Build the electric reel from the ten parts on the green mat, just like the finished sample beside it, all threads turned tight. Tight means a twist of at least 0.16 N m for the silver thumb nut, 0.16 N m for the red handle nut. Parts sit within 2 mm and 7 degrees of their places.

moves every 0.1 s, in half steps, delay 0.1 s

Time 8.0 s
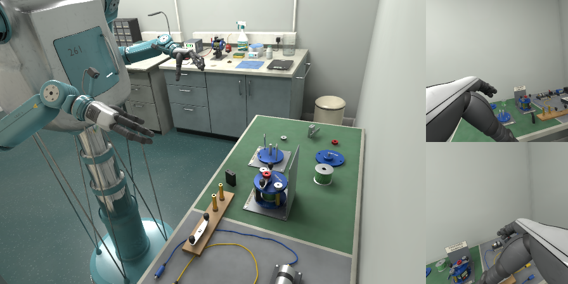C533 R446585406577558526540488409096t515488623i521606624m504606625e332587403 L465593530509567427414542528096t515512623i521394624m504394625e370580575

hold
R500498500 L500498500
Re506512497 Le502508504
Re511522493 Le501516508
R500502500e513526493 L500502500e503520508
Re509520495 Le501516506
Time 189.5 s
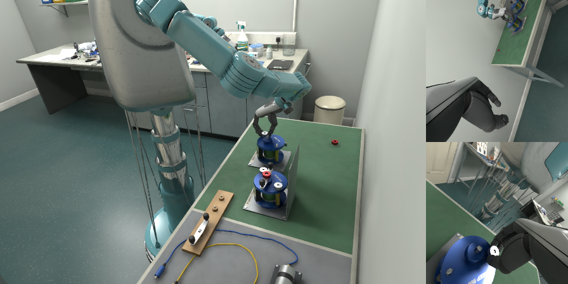C533 R535641482500600499416501554015t515532623i523563624m506562624e511564429 L516613627525594524431500572011t516472624i516435625m506457574e422547650

R496498500500558500500
R498500502500524502500
R498500502
hold
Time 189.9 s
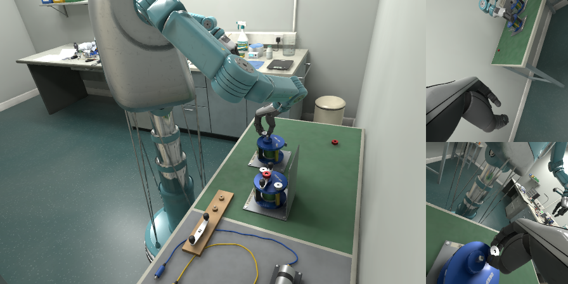C533 R534641481500600500439500579015t514533623i523563624m506563624e505564421 L516613627525594524431500572011t516472624i516435625m506457574e422547650

Rt502516495i499493498m500493497
R498498502500498500500t501506498i500498499m500498499
R498498502500494500500t500499500i500501500m500501500
R498498502500482500500t500499500i500501500m500501500e513496510
R498498502500468500500t500499500i500502500m500502500
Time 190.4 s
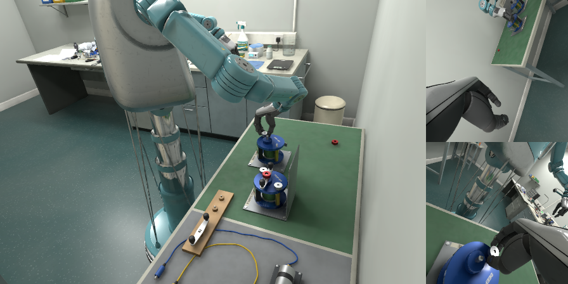C533 R534641481500600500438500578018t514531623i523564624m506563624e505564422 L516613627525594524431500572011t516472624i516435625m506457574e422547650

R500500502500440500500i500502500
R500500500500414500500i500501500
R500500502500402500500i500499500
R502498502500400500500t500501499
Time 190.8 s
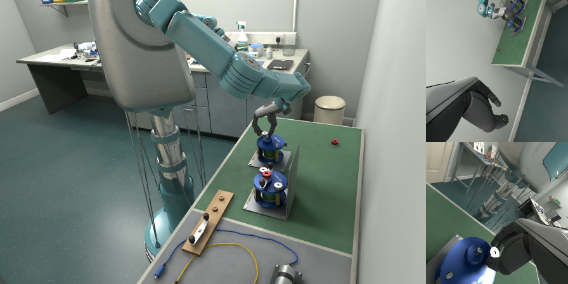C533 R534641481500600500412500547022t515529624i523566624m506565624e511564430 L516613627525594524431500572011t516472624i516435625m506457574e422547650

R500498502500398500500
R500500500500398500500e528492554
R500500500498398500500
R500500500498406500500
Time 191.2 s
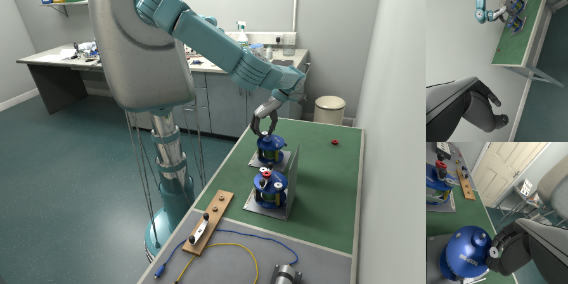C533 R534641481500600501403500475022t515528623i523564624m506565624e518564442 L516613627525594524431500572011t516472624i516435625m506457574e422547650

R500500502500440500500t499502500
R500500500500476500500
hold
hold
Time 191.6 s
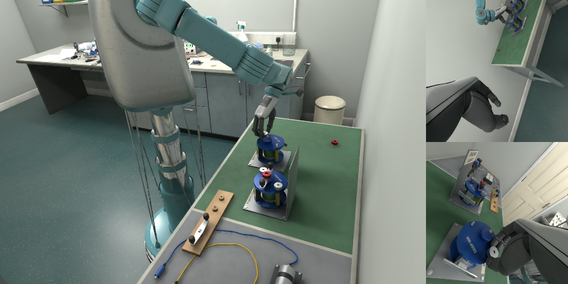C533 R534641482500600500424500435021t514529623i523564624m506565624e520563446 L516613627525594524431500572011t516472624i516435625m506457574e422547650

R498500500500502500500t501498501i501501501m500499501
Rt501497501i501496501m500494501
R500502500500504500500t501499501i501498501m500499501
R500502500500506500500t501509499i499498500m500498499
